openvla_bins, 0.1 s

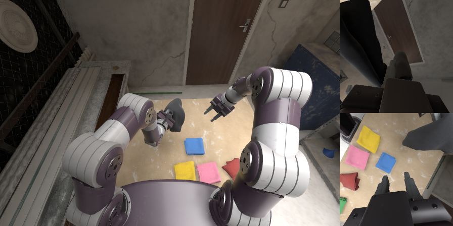R 209 13 753, -37 52 77, -63 -75 20, 40. L 10 -25 814, 39 -64 66, -73 -65 -20, 10. Base. Head 0 52. Camera 1802, 0 -62 -79

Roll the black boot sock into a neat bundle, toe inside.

128 128 128 128 128 128 107 128 127 127 122 136 119 15 128 128 128 128 128
